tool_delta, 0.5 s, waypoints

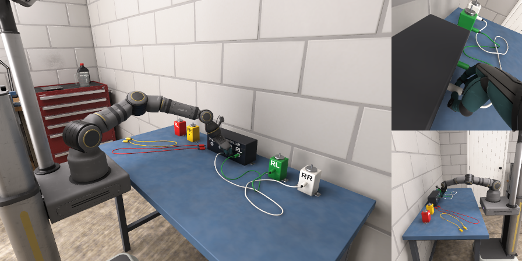R 142 491 1006, 19 89 42, 52 27 -81, 4, tips 12 27 90, 16 49 92, 6 38 52. Base. Camera 526, -1 34 94, 100 2 0

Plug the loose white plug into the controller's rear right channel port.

R494500482500500500510t501493500i499508499m500499505 B500500500
